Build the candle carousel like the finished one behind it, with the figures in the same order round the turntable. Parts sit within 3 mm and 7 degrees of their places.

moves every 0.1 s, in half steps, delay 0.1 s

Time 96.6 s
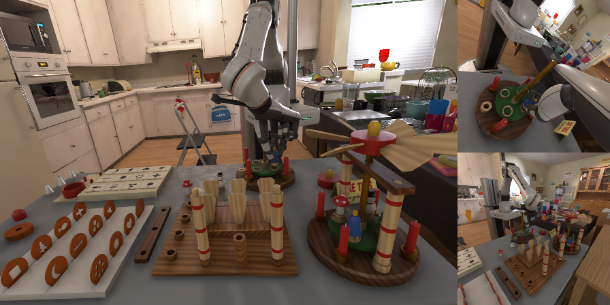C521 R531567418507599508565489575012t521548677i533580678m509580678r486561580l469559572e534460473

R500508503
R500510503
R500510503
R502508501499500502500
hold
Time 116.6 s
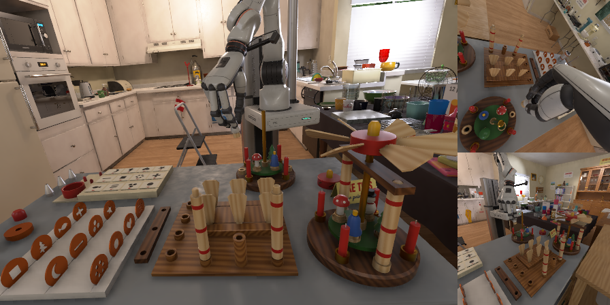C521 R502537421509599508431512429011t522549676i534579678m509583679r486559580l469559572e549423529

R542506534501514498500
R552516543501518498500
R552540543501520498500
R545566537503520500500
R533586526503520500500
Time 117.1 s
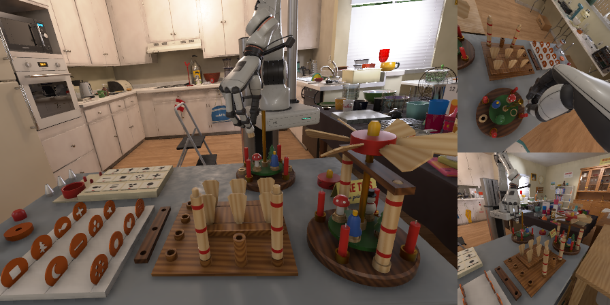C521 R515546431511599507420513441011t522549676i534579678m510583679r486560580l469559572e552422534

R518586513501516498500
R508572507501510498500
R503546503500504500500
R500522503
hold
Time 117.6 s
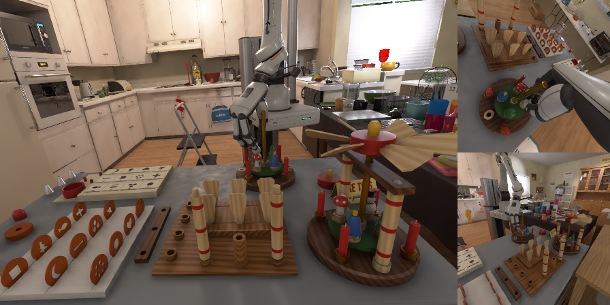C521 R517562432512599507415514448011t522549676i534579678m510583679r486560580l469559572e550424524

hold
Rt501512497m499490495r499501499
hold
R499504502500500503500
R499508502503500505500
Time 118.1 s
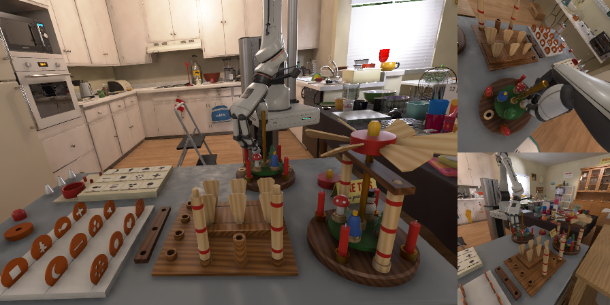C521 R517562433511599507415513448011t522549677i534579678m509583678r485561579l469559572e550424524

R499510502505500507500
R498508499505500507500
R500508500
R502510501
R500512503
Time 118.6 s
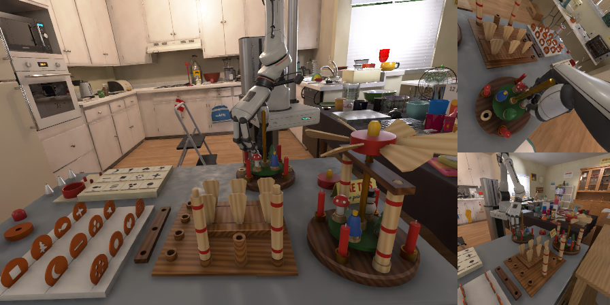C521 R517565433507599510415511449011t522549677i534579678m509583678r485561579l469559572e550425520

R499510502
R499504502
hold
hold
R502500501t500506498i499498499m500495498
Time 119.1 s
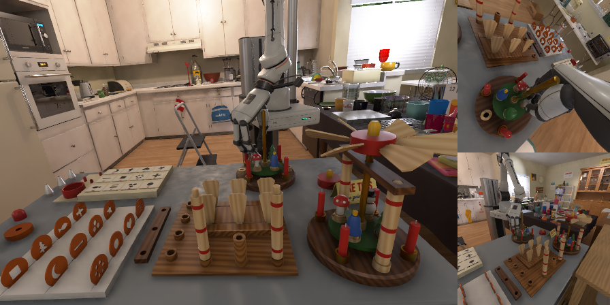C521 R517567433507599510415511449011t522549677i534579678m509583678r485561579l469559572e550425519

R502502501t499500500i500499500m500499500
Rt500499500i500501500m500501500
R499498502t500499500i500502500m500502500
Rt500498500i500503500m500503500
R500494500t500498500i500503500m500503500
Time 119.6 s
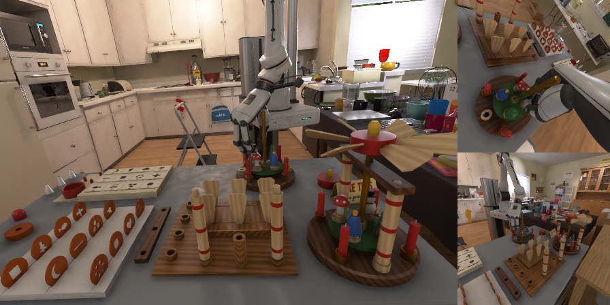C521 R517567433507599510415511449015t522547677i534581678m509585678r485561579l469559572e550425519

R498480499t500492500i500511500m500508500r500498505l501498504
R497462497t500491500i500513500m500509500l500498504
R497446495t500494499i500510500r500498510l501497508
R495436493500498500500r500499507l500499505
R494418492500494500500r500500505l501500505
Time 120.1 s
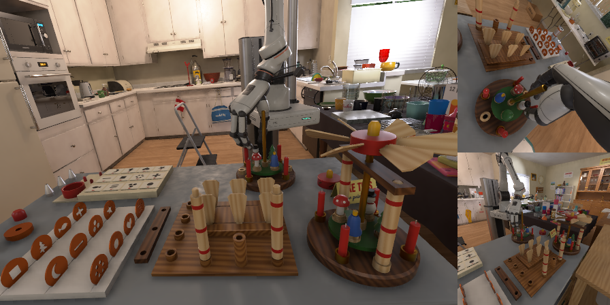C521 R516556432507599510415511448035t522538676i534595678m509595678r486558589l469556580e551424526

R495400490499492502500r500500503l501500502
R495390490497488500500r500500503l501500502
R494388489497486500500l500500502
R495404490497488500500r500499502l500500502
R498424493500490500500
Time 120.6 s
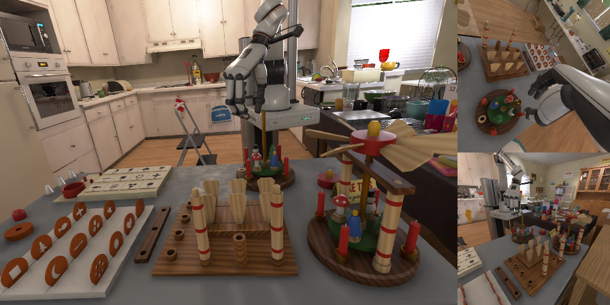C521 R514528429505600507421508440035t522538676i534595678m509595678r486558593l469556583e554422542

R503452497500492500500r500499501l501499501
R504472495l501499501
R504490490500496500500
R502506480500496500500
R502512462497494500500
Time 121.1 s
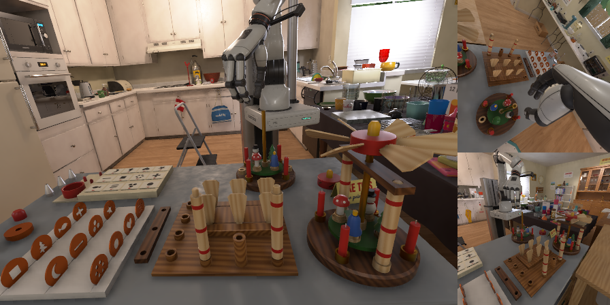C521 R515521426504600508424508436035t522538676i534595678m509595678r486557594l470555585e554422543

R502508443497490500500
R502504419496486502500
R503502399494484500500
R504498384494480500500
R503496375493478502500
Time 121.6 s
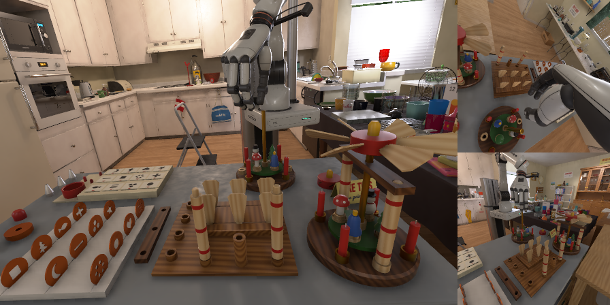C521 R516523402503600506434506426035t522538676i534595678m509595678r486557594l470555585e550424524

R503494372490478502500
R505492374490480502500
R505492374490480502500
R505494376492480501500
R505500376492482501500
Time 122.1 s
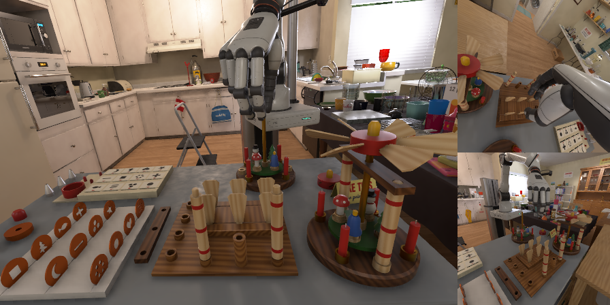C521 R516522367500600502450502414035t522538676i534595678m509595678r486557594l470555585e546435497

R502508377490484502500
R502526382492486501500
R503544394492488501500
R502564419492492501500
R500576449494496500500
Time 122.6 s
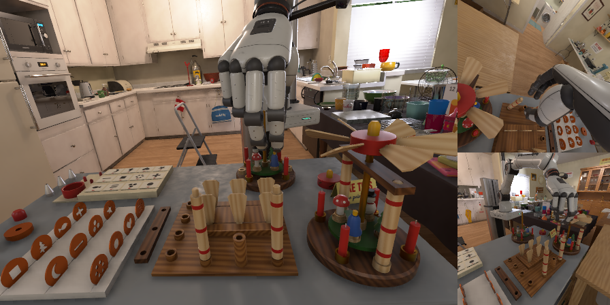C521 R517531338499600499461499408035t522538676i534595678m509595678r486557594l470555585e542457473

R498572475
R499560492494500500500
R500552500
R499548502
R499544502
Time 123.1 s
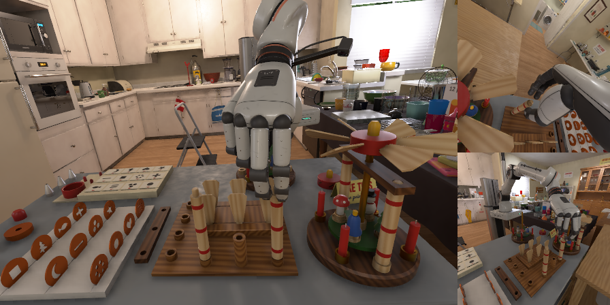C521 R517548334499600497462497408035t522538676i534595678m509595678r486557594l470555585e541464468

R499536502
R502518501
hold
R500496503
hold
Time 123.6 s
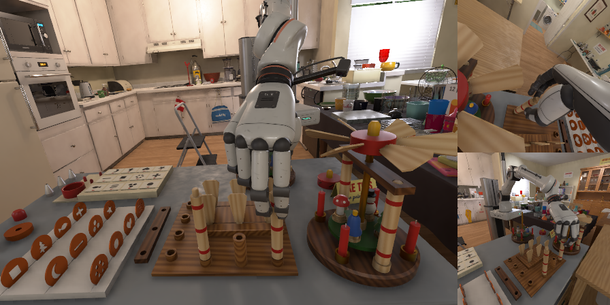C521 R517554334499600496462496408035t522538676i534595678m509595678r486557594l470555585e541465468

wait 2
Rt499503500i500495500m500494499
R502498501
Rt500503501i500495500m500494500
Rt500502501i500495500m500495500
R500496503t500503500i500495500m500495500
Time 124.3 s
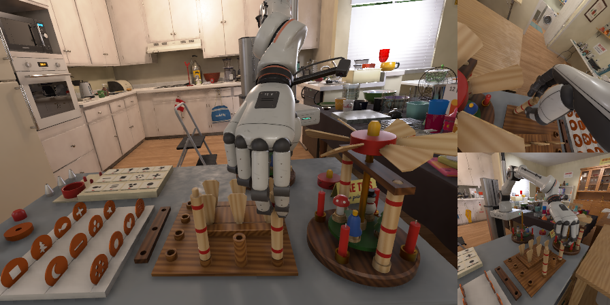C521 R517554333499600497461497408026t521541677i534589678m509588678r486557594l470555585e541465468

Rt500505500i500495500m500495500
Rt500505500i500495500m500495500
Rt500504500i500495500m500495500
Rt500505500i500495500m500495500
Rt500500499i499495500m500500499
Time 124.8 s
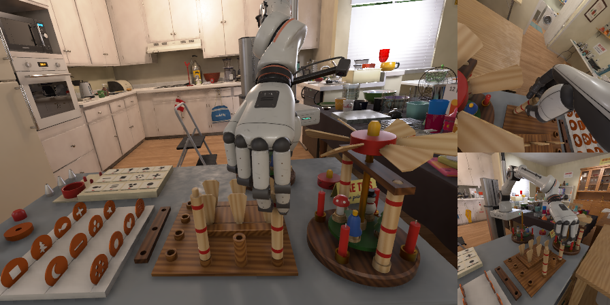C521 R517553333499600496461496408014t521546677i534581678m509581679r486557594l470555585e541465468

Rt500502500i499499500m500498500
R500496503t500508498i499498499m499496498r500500499l500500499
R500480503t501513497i499496498m499494498r500500496l501500496
R500458503l501501496
R502430504500502500500t501512496i499495498m500494497r500500496l502501496
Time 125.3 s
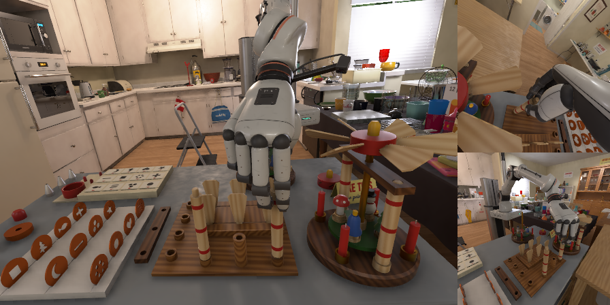C521 R517550334499600496462496408011t522548677i534580678m508581678r486557591l470556581e541464469

R504412511500506500500t500511497r500500496l501501496
R507394525500508500500r500500496
R513388543500510500500t500513496i499494498m500493497r500501496l500500497
R520396568502514501500t500514496r500501496l500501497
R527416590503516500500t500515496i499493498m500492497r500501496l500501497
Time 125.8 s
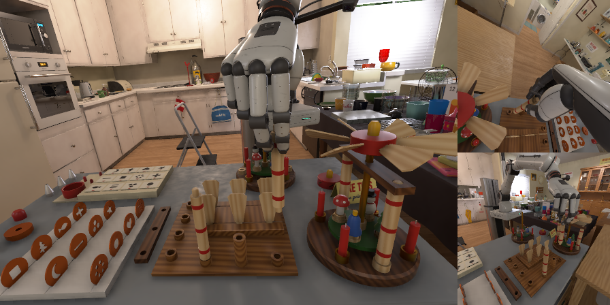C521 R519523342499600496454496412011t522548676i534580678m509580678r486557585l470557576e545449479

R534444607503516500500r500501496l500501497
R535466618503516500500
R536486622503516500500r499502498l500501498
R536496625503518500500
R538502626506518500500
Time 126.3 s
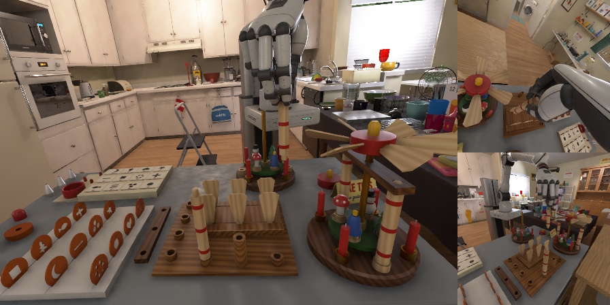C521 R529515373499600494440495420011t522548677i534579678m510581678r486559580l469559573e551429507

R535504624506518500500r500502499l500501500
R536508625506518500500
R536512625506516500500
R535524624506516500500
R532538618504516501500
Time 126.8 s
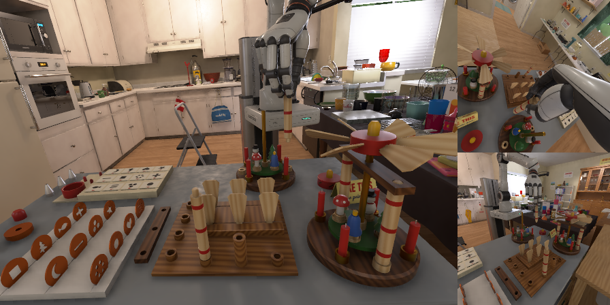C521 R539517406498600495428496431011t522548677i534579678m510581678r486561580l469560572e554423534

R528560602503514500500
R525578583504512498500
R516588554506508500500
R509590532506508500500
R502572515
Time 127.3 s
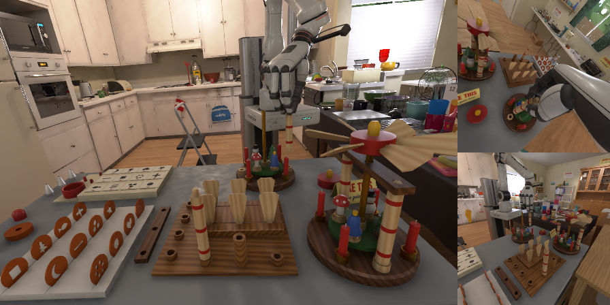C521 R544537425498600497421496439011t522548677i534579678m510581678r486561580l469560572e554422539

R500546506
R500520503
hold
hold
hold
R500500500
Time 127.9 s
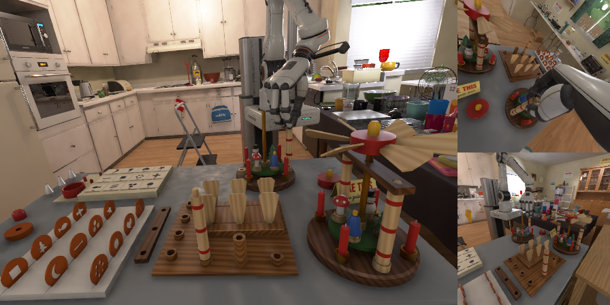C521 R544544426498600498421497439011t522548677i534579678m510581678r486561580l469560572e555422536

R498504499
R498506499
R497508500499500502500
R497508500
R499508502
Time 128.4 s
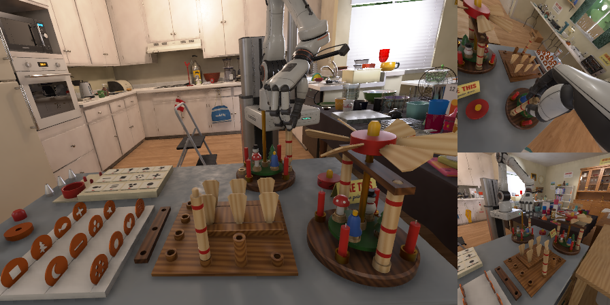C521 R544546425497600497421496439011t522548677i534579678m510581678r486561580l469560572e555423534

R500510500
R500510500
R500510500
R499510502
R499510502
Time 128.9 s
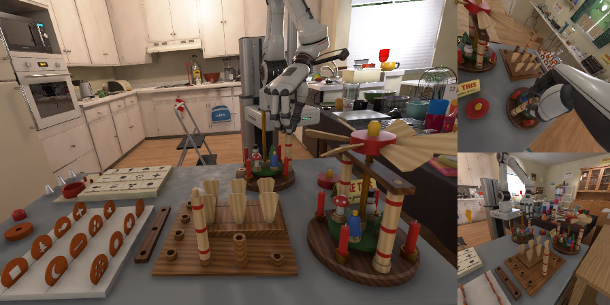C521 R544549425497600497421496439011t522548677i534579678m510581678r486561580l469560572e556423532

R499510502
R499508502
hold
R499498502
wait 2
R500500500
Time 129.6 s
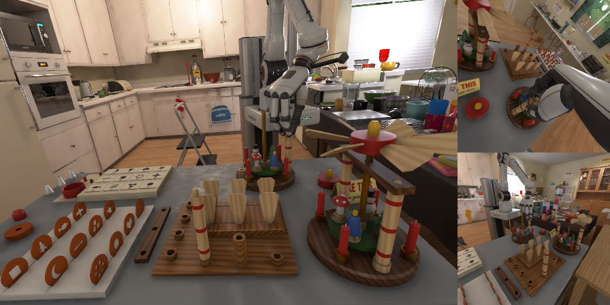C521 R544550425497600497421496439011t522548677i534579678m510581678r486561580l469560572e556423531

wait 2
Rt500512497i498495498m499493497
R499502502502500501500t500504499i499498499m500497499
Rt500499500i500501500m500501500
R499500502t500499500
Rt500498500i500502500m500502500
R500496500t500498500i500502500m500503500
R502480501t500495500i500506500m500507500r500499501l500499501
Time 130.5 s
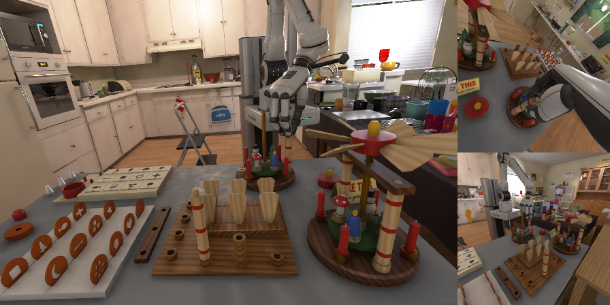C521 R544550425497600498421496439015t522545677i534582678m509583678r486561580l469560572e556423530

R502462501t500491500i500513500m500512500r500499502l501497504
R500450503t500494500i500511500r500497509l502496506
R500446503t500498500m500505500r500497507l501499506
R497442497r500499503l501499504
R492440488500498500500r500498504l500500502
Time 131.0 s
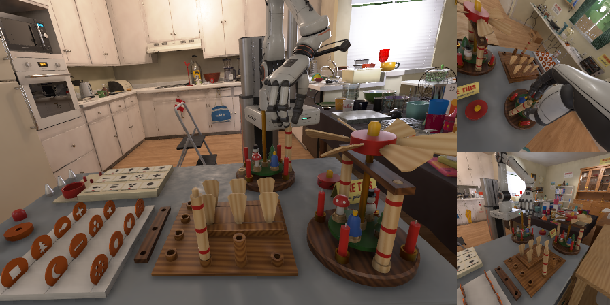C521 R544539425497600498421496439035t521538677i534594678m509594678r486557588l469556579e554422539

R477446466500496500500r500500503l500500502
R461456444500496500500r500500503l500500502
R447470421501494498500r500500503l501500502
R437480408500492500500r500500503l501500502
R430492401499492502500l501500502
